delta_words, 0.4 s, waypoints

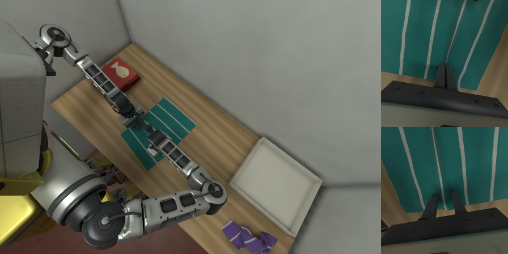R -84 860 193, -3 100 3, 67 0 74, 33. L -203 857 314, 21 96 -19, -67 0 -74, 2. Base. Camera 1653, 7 94 35, 100 -8 0

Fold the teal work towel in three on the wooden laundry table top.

R right 1 down 2 tipaway 0 close 5 L down 3 away 1 tipaway 0 open 2 B500500500
